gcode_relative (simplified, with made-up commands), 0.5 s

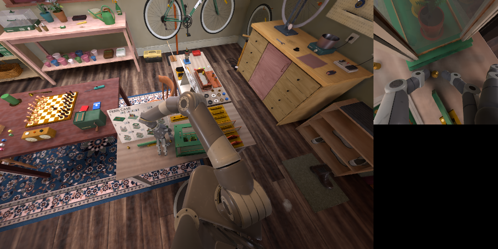R 364 421 33, -3 -47 -88, -100 3 1, 27, tips 0 -26 176, 30 123 158, 0 24 178, -30 125 157. Base. Head 16 58. Camera 6 176 946, 50 15 -85, 28 -96 0

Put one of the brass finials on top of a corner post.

G91 G1 X0.1 Y-0.1 Z-3.2 A0.0 B0.0 C0.0 S5.0
M100 (thumb) 0.0 7.7 -1.3
M100 (index) 0.0 -2.0 0.9
M100 (middle) 0.0 -11.7 -2.3
M100 (ring) 0.0 -1.9 1.6
